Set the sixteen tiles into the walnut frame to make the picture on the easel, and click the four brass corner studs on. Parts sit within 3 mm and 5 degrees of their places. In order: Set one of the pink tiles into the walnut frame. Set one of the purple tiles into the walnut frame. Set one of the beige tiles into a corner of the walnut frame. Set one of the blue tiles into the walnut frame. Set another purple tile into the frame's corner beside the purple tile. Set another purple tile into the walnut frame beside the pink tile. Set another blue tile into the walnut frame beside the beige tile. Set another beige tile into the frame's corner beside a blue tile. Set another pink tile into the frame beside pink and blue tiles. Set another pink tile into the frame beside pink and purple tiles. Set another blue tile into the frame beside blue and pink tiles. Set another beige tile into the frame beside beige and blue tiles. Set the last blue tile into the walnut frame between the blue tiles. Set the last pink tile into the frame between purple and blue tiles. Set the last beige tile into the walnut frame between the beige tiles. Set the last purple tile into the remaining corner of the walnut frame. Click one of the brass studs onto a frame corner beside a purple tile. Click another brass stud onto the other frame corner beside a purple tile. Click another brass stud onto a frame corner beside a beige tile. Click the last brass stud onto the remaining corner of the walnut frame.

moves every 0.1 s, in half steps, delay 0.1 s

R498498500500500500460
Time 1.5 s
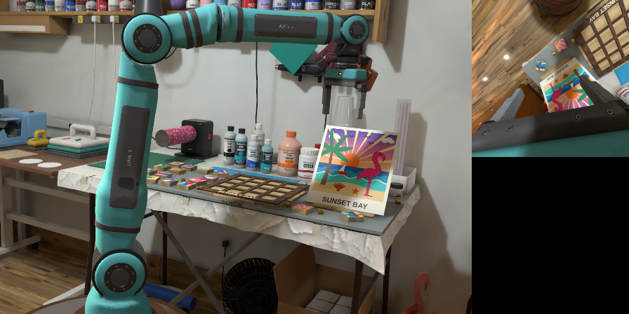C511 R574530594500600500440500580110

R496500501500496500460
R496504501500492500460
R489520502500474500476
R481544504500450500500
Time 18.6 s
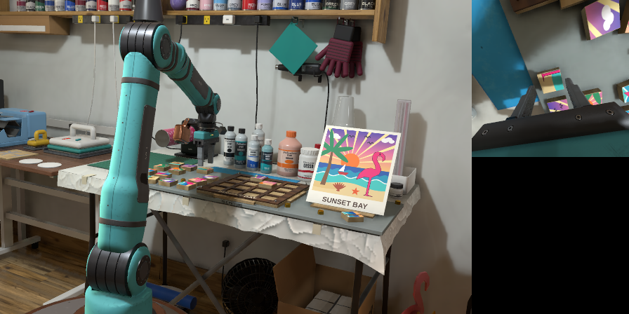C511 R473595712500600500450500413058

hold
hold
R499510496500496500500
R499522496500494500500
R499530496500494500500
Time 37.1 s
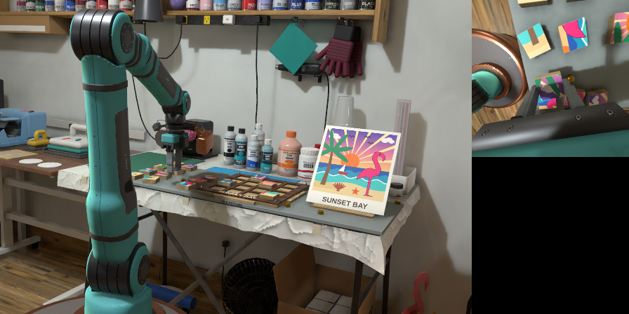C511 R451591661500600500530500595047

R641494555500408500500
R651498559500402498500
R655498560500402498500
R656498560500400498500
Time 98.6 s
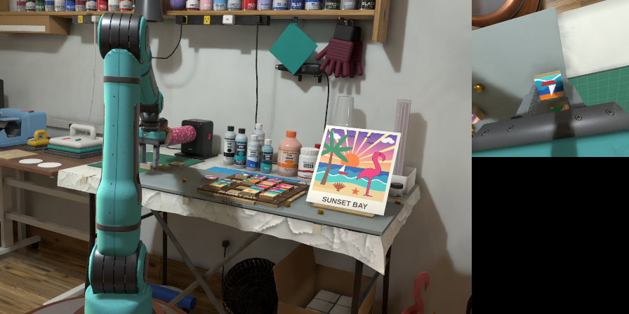C511 R422594694500600500412500547047

R595474452
R619486439
R639494429
R646496425
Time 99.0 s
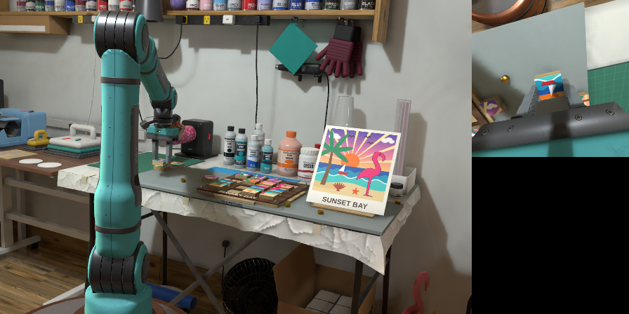C511 R437590686499600500412499547047

R651498422
R654498420
R654498420
R656498421
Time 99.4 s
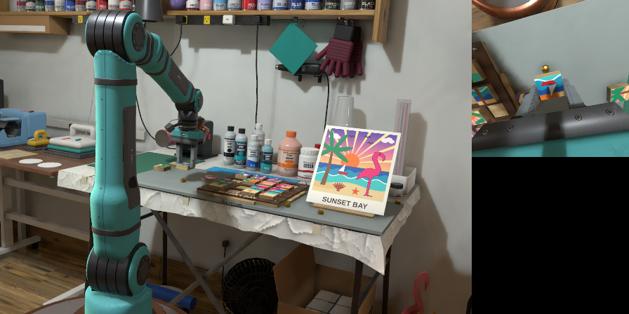C511 R461590674499600500412499547047

R656498421
R656498421
R651500422
R646504425
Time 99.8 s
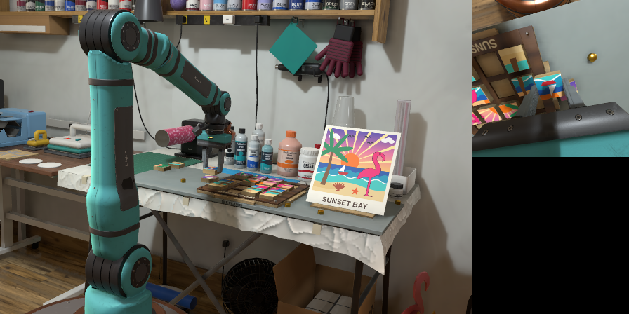C511 R485590662499600500412499547047

R630512433
R609518443
R577520460
R547520476
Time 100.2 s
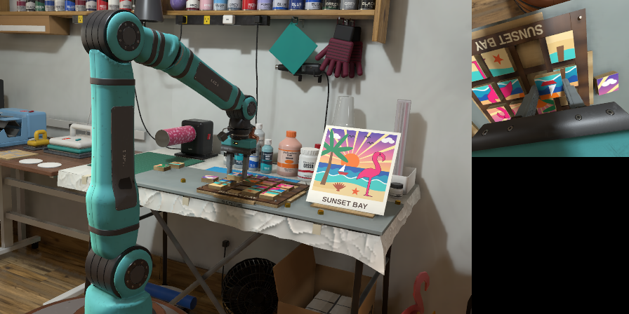C511 R505592652499600500412499547047

R524518487
R510514494
hold
hold
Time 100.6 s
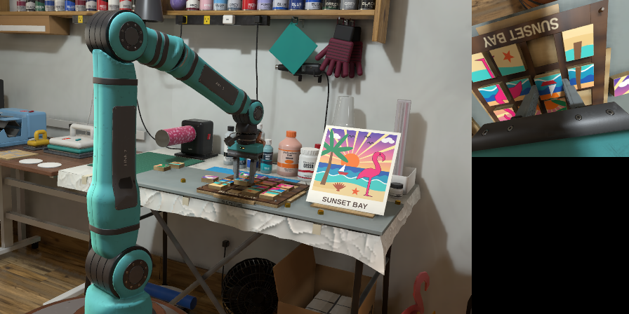C511 R509595649500600500412500547047

hold
hold
hold
hold
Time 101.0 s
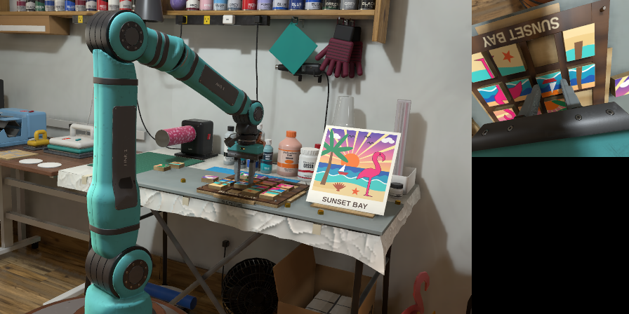C511 R509595649500600500412500547038

hold
R498498500
R498502500
hold
R500502500
hold
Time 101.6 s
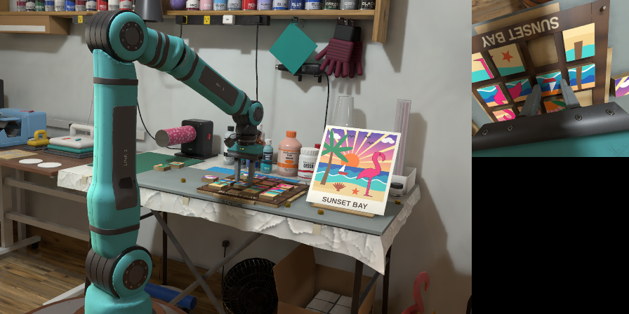C511 R509596649500600500412500547038

R498496498500500500514
R498492498
R498486498500502502500
R498482500
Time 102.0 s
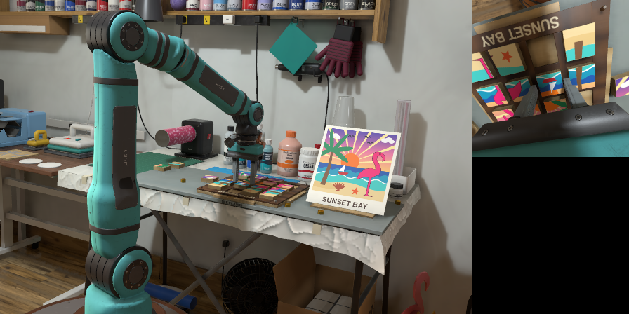C511 R509596649500600500412500547052

R498482500498502502500
R498484500
hold
hold
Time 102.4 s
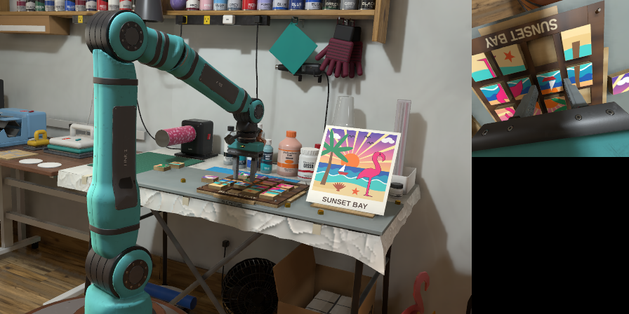C511 R509593650499600499412499548052

hold
hold
R500502498500502498500
R500508498
R500516500
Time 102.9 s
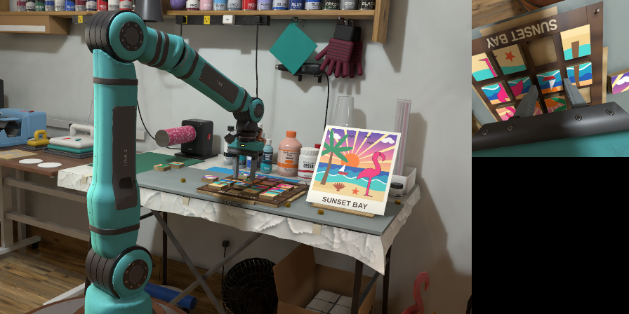C511 R509593650499600499412500548052

R500522500500500498500
R500524500
R498522498
R498516498
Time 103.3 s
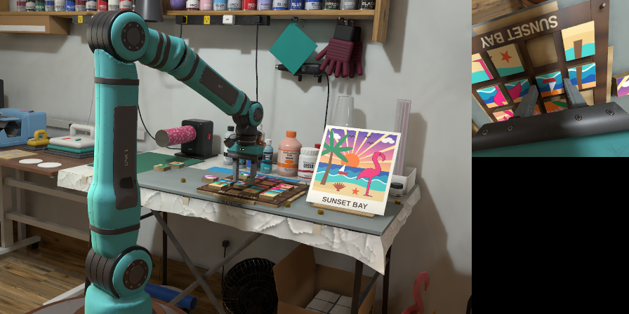C511 R509597650500600499412500548052

R498510498
hold
hold
hold
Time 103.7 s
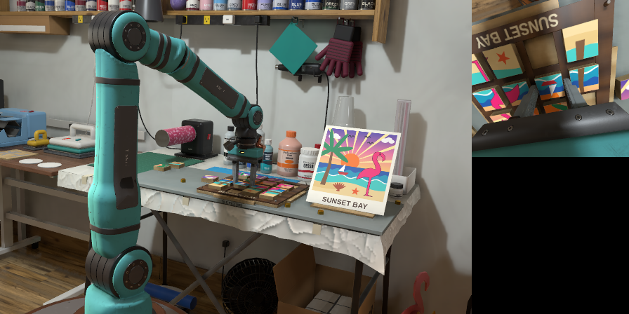C511 R509599650500600499412501548052

R498498498502500500486
hold
hold
R500498500
R500490500
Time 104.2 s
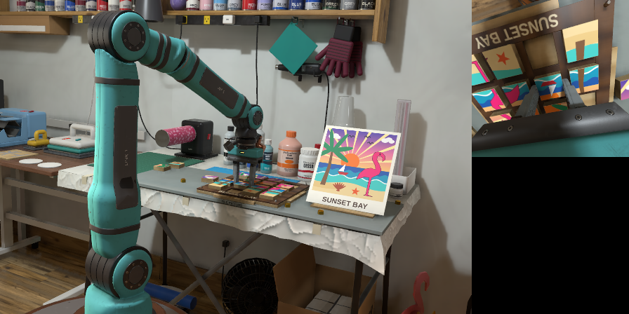C511 R509599649500600500412500548047

R500478500
R498470498
R498474498
R498484498500498500500
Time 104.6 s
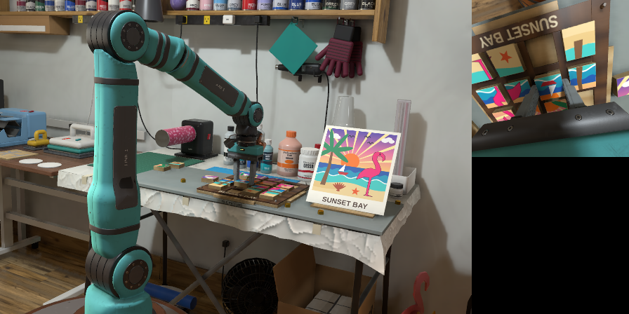C511 R509596650500600500412500548047

R498494498
hold
R498500498502498500500
hold
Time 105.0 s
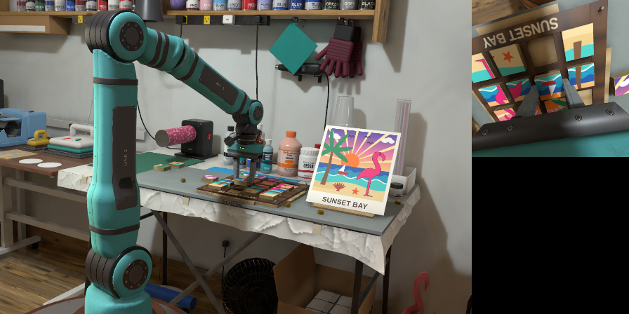C511 R509595649500600500412500548047

hold
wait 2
R500504500
R500512500
R500518500
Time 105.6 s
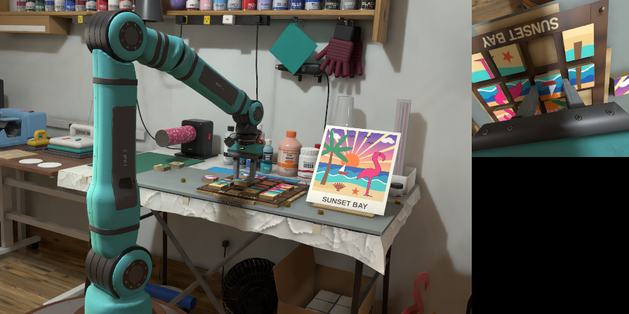C511 R509595649500600500412499547047

R498520500
R498514498
R498508498500500498510
R500504498500500498505
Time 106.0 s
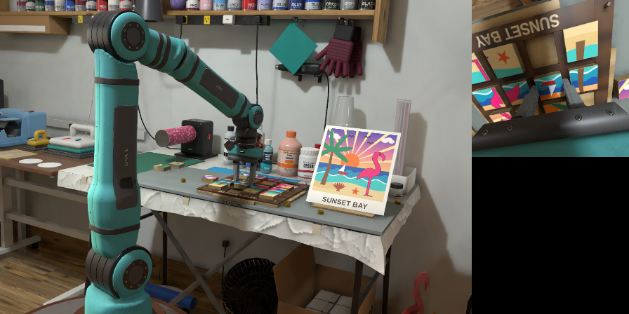C511 R509598650499600500412499547047

hold
R500500500500500500500
hold
hold
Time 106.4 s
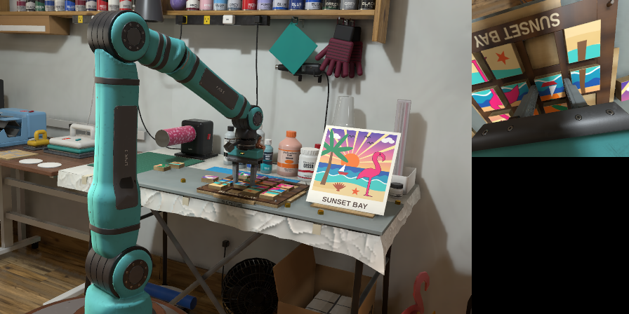C511 R509599650500600500412500547052

hold
R498480498
R496464499
R494450501500504500500
R486450507500508500506
